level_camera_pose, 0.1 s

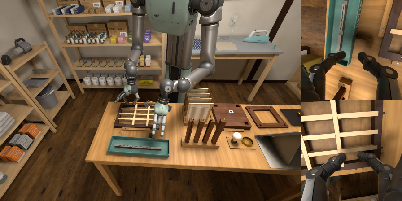R -169 699 726, -14 97 -19, -99 -12 8, 21, tips 0 -20 145, 23 98 134, 0 18 147, -23 98 133. L 4 670 506, -25 91 -33, -2 34 94, 22, tips 0 21 145, 23 -102 129, 0 -19 147, -23 -100 132. Base. Camera 794, -3 69 73, 100 4 0
R458675432486597481401488508021t500500500i500500500m500500500r500500500 L501668377475591467498534594022t500500500i500500500m500500500r500500500 B500500500

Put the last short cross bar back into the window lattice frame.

R450667439485595473401486508022t500499500i500504496r500505497 L501667377475591467498534594022m500499500r500496496
